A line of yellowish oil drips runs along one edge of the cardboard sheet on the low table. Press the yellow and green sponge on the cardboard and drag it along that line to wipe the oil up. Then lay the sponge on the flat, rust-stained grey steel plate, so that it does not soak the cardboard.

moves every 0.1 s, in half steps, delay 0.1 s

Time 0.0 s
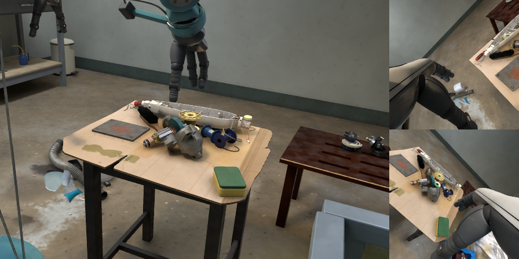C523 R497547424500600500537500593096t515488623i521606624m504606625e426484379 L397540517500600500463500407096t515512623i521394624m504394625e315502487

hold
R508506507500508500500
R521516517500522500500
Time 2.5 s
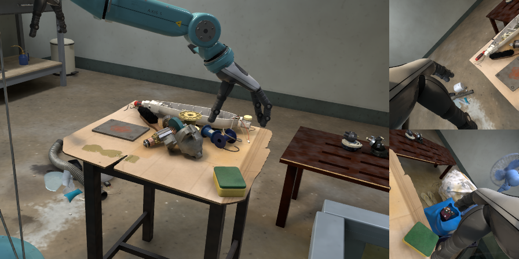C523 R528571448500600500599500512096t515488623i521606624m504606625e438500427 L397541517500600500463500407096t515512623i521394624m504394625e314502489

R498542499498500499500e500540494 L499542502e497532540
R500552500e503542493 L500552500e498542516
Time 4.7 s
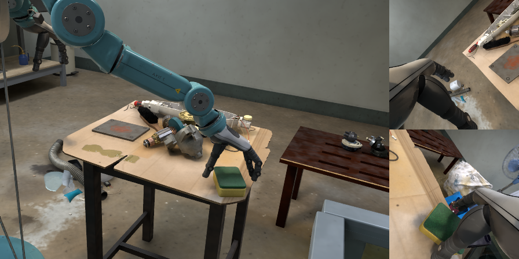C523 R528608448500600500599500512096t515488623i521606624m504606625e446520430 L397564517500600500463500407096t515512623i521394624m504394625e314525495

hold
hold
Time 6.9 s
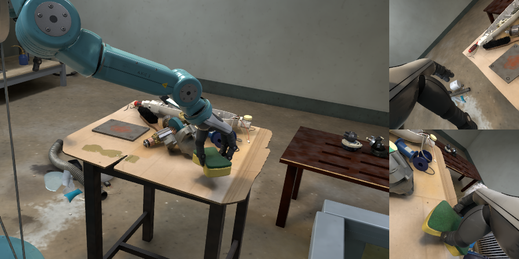C523 R515600454500600500587500549035t515522624i521571625m504573626e437522413 L397564517500600500464500407096t515512623i521394624m504394625e314525495

R422510533502464501500t500505499m500497499
R424510532502464501500t500505499i500497499
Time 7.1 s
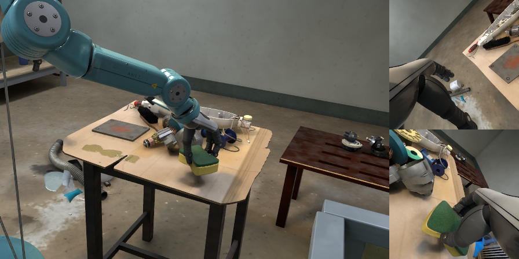C523 R507601457500600500580500560038t515520625i521572626m504573626e433522409 L396564517500600500464500407096t515512623i521394624m504394625e314525495

R424510532502464501500i500497499
R424510532500464500500
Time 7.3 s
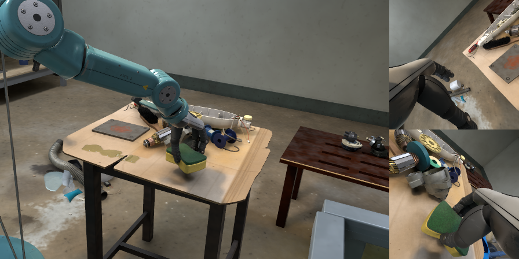C523 R499602460500600500572500570039t515518625i521572626m504573626e431521406 L397564517500600500464500407096t515512623i521394624m504394625e314525495

R424508532500464500500t500506500e492494482
R424508532501464503500e496494483
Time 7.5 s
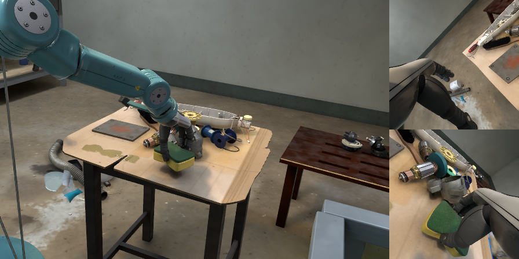C523 R491603464501600500562500579040t515518625i521573626m504573626e430520403 L397564517500600500464500407096t515512623i521394624m504394625e314525495

R424508532501464503500i500497500
R432508528500468500500
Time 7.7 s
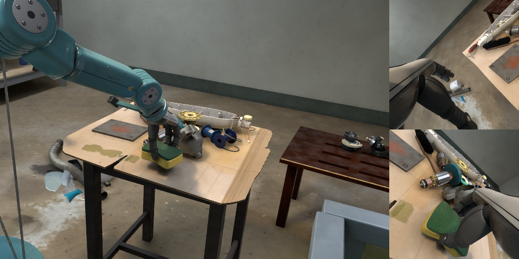C523 R483603467500600500551500586041t515517625i521573626m504573626e429520401 L396564517500600500464500407096t515512623i521394624m504394625e314525495

R449506525500474500500
R466504514502484501500
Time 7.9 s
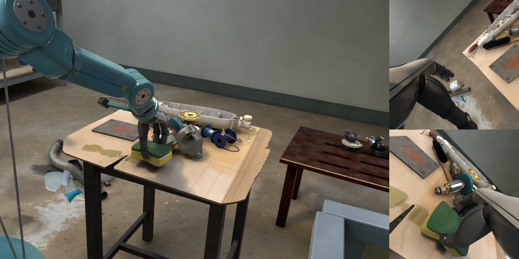C523 R476604470501600500541500591041t515517625i521574626m504573626e429519400 L397564517500600500464500407096t515512623i521394624m504394625e314525495

hold
R496500500500498500500
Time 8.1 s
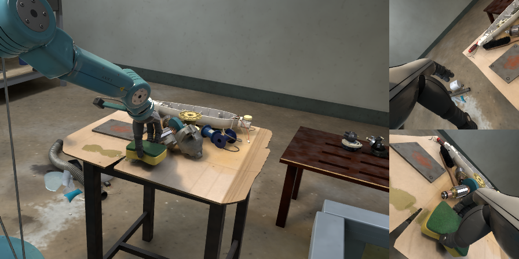C523 R473605471500600501537499593042t515517625i521574626m504573626e429519400 L397564517500600500463500407096t515512623i521394624m504394625e314525495

hold
hold
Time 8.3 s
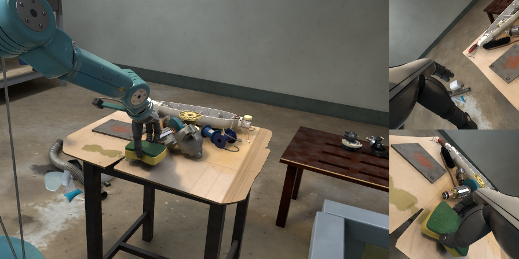C523 R473605471501600500536499593042t515517625i521574626m504573626e429519399 L397564517500600500464500407096t515512623i521394624m504394625e314525495

R502500501
Re529486492
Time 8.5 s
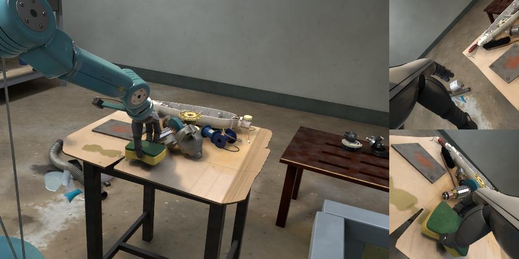C523 R473605471500600500536499593042t515517625i521574626m504573626e429519400 L397564517500600500464500407096t515512623i521394624m504394625e314525495

Re554474485
Re562468486
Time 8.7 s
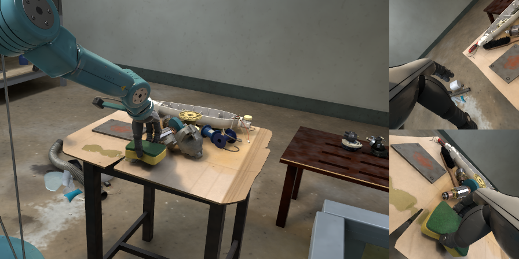C523 R473605471501600500536500593042t515517625i521574626m504573626e434516398 L397564517500600500463500407096t515512623i521394624m504394625e314525495

Re559470494
Re553470498
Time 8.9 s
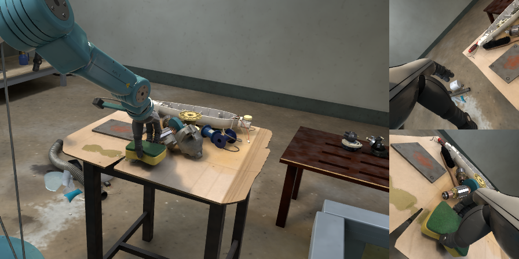C523 R473605471501600500536500593042t515517625i521574626m504573626e437515397 L397564517500600500463500407096t515512623i521394624m504394625e314525495

Re547474502
Re543476505
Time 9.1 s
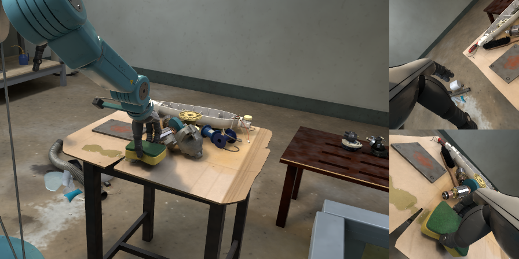C523 R473605471501600500536500593042t515517625i521574626m504573626e445510397 L397564517500600500463500407096t515512623i521394624m504394625e314525495

Re538480507
Re534482507
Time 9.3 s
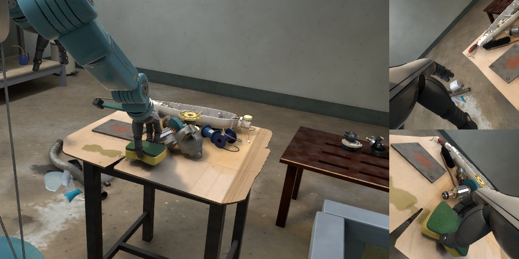C523 R473605471501600500536500593042t515517625i521574626m504573626e449508398 L397564517500600500464500407096t515512623i521394624m504394625e314525495

R500500500501500503500e531482508
R500504500e526486511
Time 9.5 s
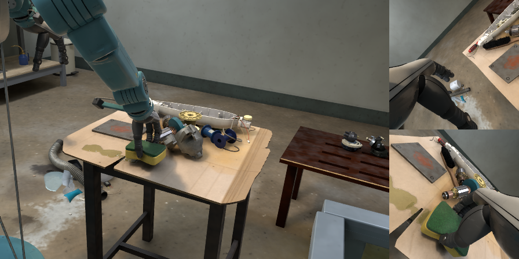C523 R473605471501600500536499593042t515517625i521574626m504573626e451507398 L396564517500600500464500407096t515512623i521394624m504394625e314525495

R501516503e510502517
R498528506e496516520
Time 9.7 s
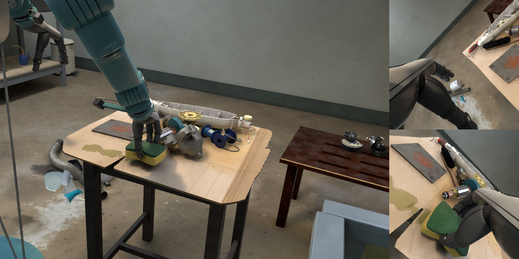C523 R473606472500600501536499593042t515517625i521574626m504573626e454506400 L397564517500600500463500407096t515512623i521394624m504394625e314525495

R490530509e485522520
R480524511e479522513
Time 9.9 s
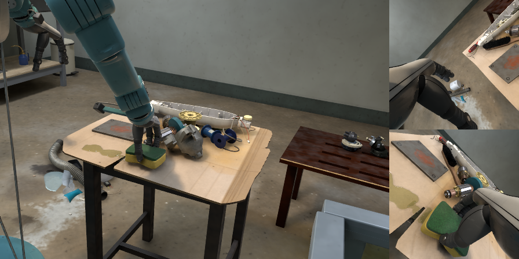C523 R472609472500600501536499593042t515517625i521574626m504573626e452508402 L397564517500600500464500407096t515512623i521394624m504394625e314525495

R468512515e475520503
R456506517e471520497
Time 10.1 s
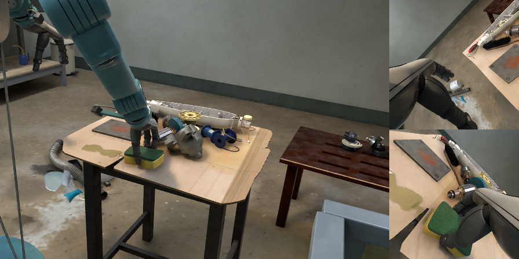C523 R470610474500600501536499593041t513517625i521573626m504573626e450510403 L397564517500600500464500407096t515512623i521394624m504394625e314525495

R452504517t502507499e467520495
R452502517e465518496
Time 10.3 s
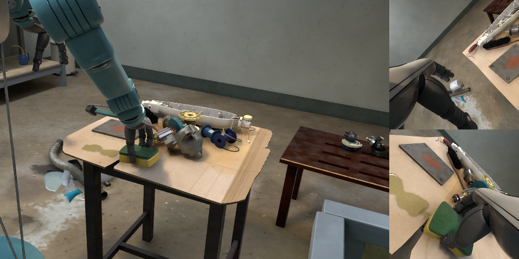C523 R466611475500600501536499593041t513517625i521573626m504573626e449511402 L396564517500600500464500407096t515512623i521394624m504394625e314525495

R452502517e465518496
R453502515e466518499
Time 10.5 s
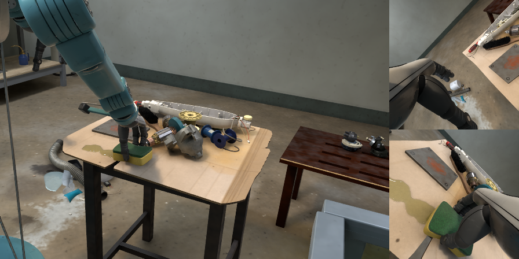C523 R462610477500600501536499593041t513517625i521573626m504573626e446513402 L397564517500600500464500407096t515512623i521394624m504394625e314525495

R453502515e466518499
R453502515e465518501
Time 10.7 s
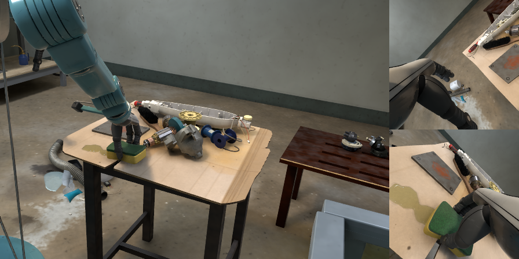C523 R456610479500600501536499593041t513517625i521573626m504573626e441515402 L397564517500600500464500407096t515512623i521394624m504394625e314525495

R452502517e464518503
R452502517e464516503
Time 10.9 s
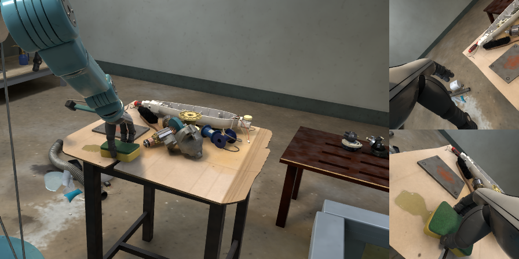C523 R453611481500600501536499593041t513517625i521573626m504573626e439516402 L397564517500600500464500407096t515512623i521394624m504394625e314525495

R452502517e464516505
R453502515e464516505
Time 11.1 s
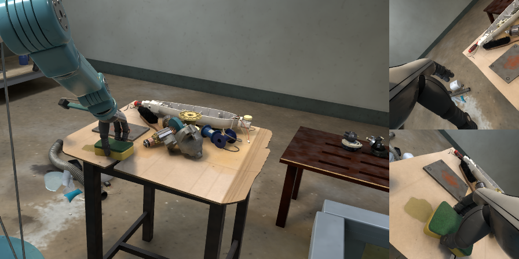C523 R447611483500600501536499593041t513517625i521573626m504573626e434519402 L397564517500600500464500407096t515512623i521394624m504394625e314525495

R455502516e464514505
R455502516e465514507
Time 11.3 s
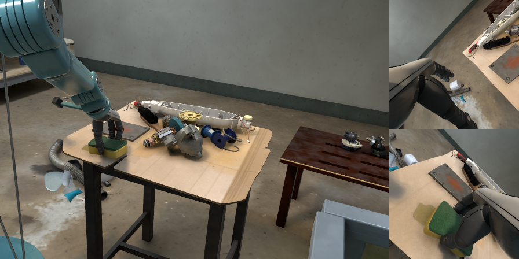C523 R443611484500600501536499593041t513517625i521573626m504573626e432519403 L397564517500600500464500407096t515512623i521394624m504394625e314525495

R453502515e464512509
R452502517e462512508
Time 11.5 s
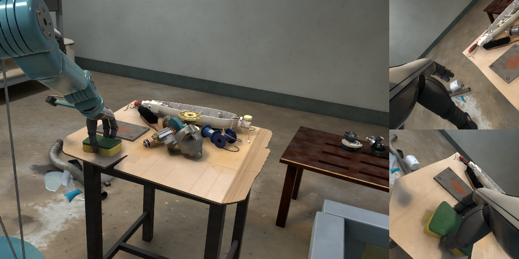C523 R438611486500600501536499593041t513517625i521573626m504573626e427521404 L397564517500600500463500407096t515512623i521394624m504394625e314525495

R452502517e461512510
R455502516e461512510
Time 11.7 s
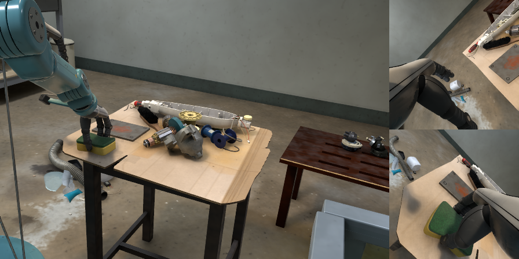C523 R434611488500600501536499593041t513517625i521573626m504573626e425522404 L397564517500600500464500407096t515512623i521394624m504394625e314525495

R455502516e461510510
R455502516e463510511
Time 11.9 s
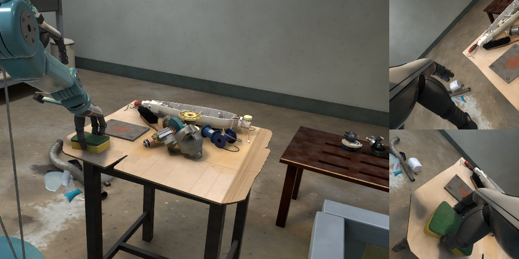C523 R430611490500600501536499593041t513517625i521573626m504573626e421523405 L397564517500600500464500407096t515512623i521394624m504394625e314525495

R457502515e468508511
R462502513e478506511
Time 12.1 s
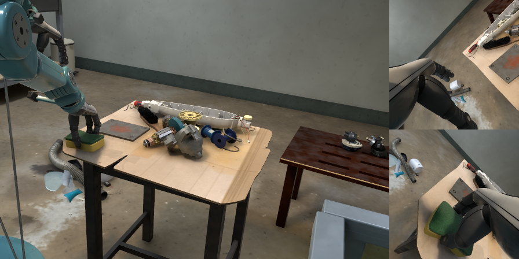C523 R425611492500600501536499593041t513517625i521573626m504573626e416524407 L396564517500600500464500407096t515512623i521394624m504394625e314525495

R477502508e491502507
hold
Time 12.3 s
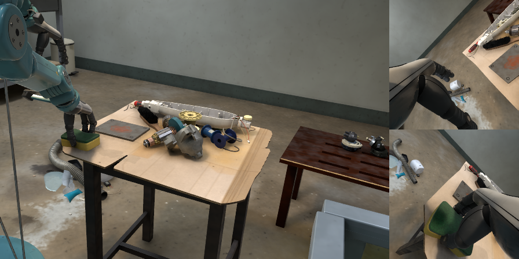C523 R422611493500600501536499593041t513517625i521573626m504573626e415525407 L396564517500600500463500407096t515512623i521394624m504394625e314525495

hold
R498498499
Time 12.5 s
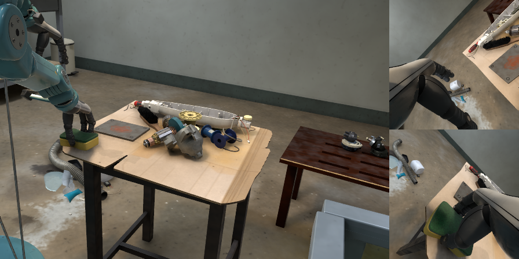C523 R422611493500600501536499593041t513517625i521573626m504573626e415525408 L397564517500600500463500407096t515512623i521394624m504394625e314525495

R504482506
R512466513
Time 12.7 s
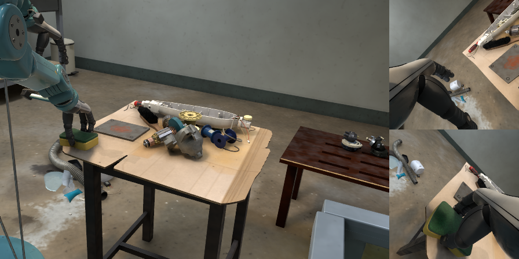C523 R422609493500600501536499593041t514517625i521573626m504573626e415525407 L396564517500600500464500407096t515512623i521394624m504394625e314525495

R524454525
R534454538
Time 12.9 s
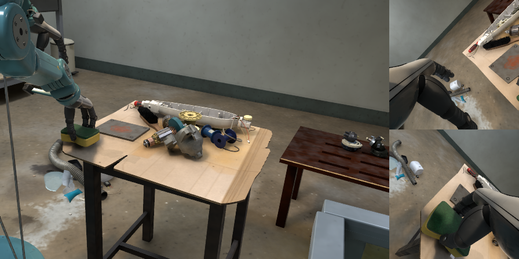C523 R424604496500600501536499593041t514517625i521573626m504573626e418524407 L396564517500600500464500407096t515512623i521394624m504394625e314525495

R546468556
R556484568
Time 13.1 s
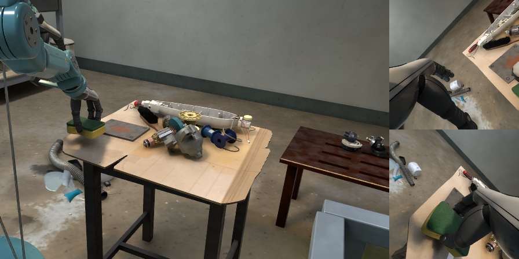C523 R429601501500600501536499593041t515517625i521573626m504573626e423525411 L396564517500600500464500407096t515512623i521394624m504394625e314525495

R563494573
R565496574
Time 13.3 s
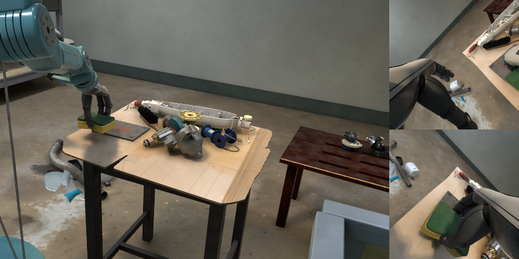C523 R434600507500600501536500593041t515517625i521573626m504573626e425525414 L397564517500600500464500407096t515512623i521394624m504394625e314525495

R560498570
R552504562
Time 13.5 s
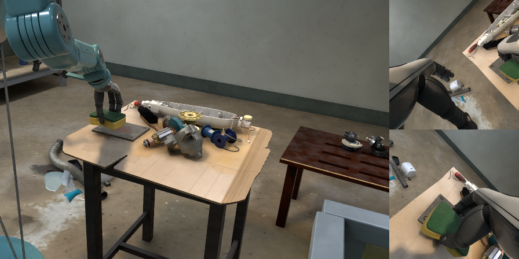C523 R440600514500600501536500593041t515517625i521573626m504573626e430526421 L397564517500600500464500407096t515512623i521394624m504394625e314525495

R536518545
R522528526
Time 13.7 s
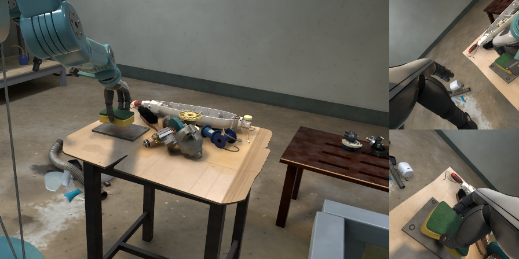C523 R446601520500600500536500593041t515517625i521573626m504573626e433525429 L397564517500600500464500407096t515512623i521394624m504394625e314525495

R508534512
R503532503
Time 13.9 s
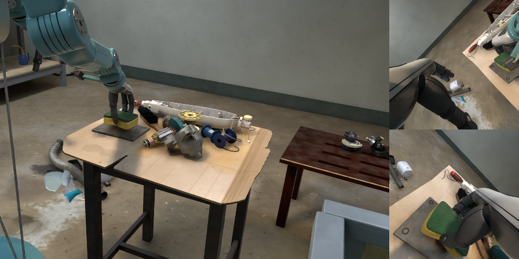C523 R447605523499600500536500593041t515517625i521573626m504573626e434525435 L397564517500600500464500407096t515512623i521394624m504394625e314525495

R502520501
hold
